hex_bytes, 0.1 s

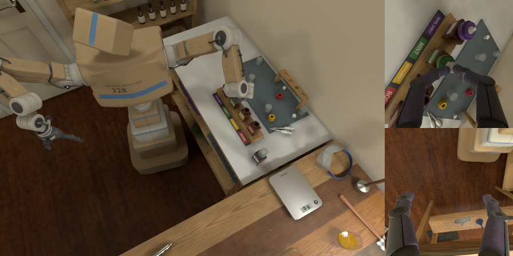R -621 960 380, 0 100 0, 97 0 25, 126, tips 0 -74 146, 0 74 147. L 235 984 668, 6 87 49, 36 -48 80, 4, tips 0 15 145, 0 -5 142. Base. Camera 1145, -1 90 43, 100 1 0

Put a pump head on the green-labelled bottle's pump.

7FF8067FF8008008000008008008008008008007FD80D7EE800800800FF180086B842800780859800800800
